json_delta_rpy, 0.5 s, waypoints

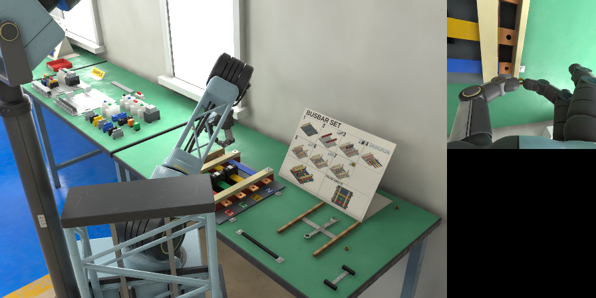R 870 -255 100, 16 14 -98, 76 62 22, 6, tips 0 -16 158, 30 100 173, 0 13 160, -30 100 174. Base. Camera -882 -93 1066, 86 -9 -49, -13 -99 -4

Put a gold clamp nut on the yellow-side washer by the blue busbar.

{"arm": {"position": {"x": -30.5, "y": -65.8, "z": -9.3}, "rotation": {"roll": 0.5, "pitch": 0.2, "yaw": 0.4}, "grip": 0.00, "thumb": {"thumb_x": 0.0, "thumb_y": 2.7, "thumb_z": -1.7}, "index": {"index_x": 0.0, "index_y": 0.1, "index_z": -0.1}, "middle": {"middle_x": 0.0, "middle_y": -5.0, "middle_z": -2.9}, "ring": {"ring_x": 0.0, "ring_y": 0.3, "ring_z": -0.1}}}
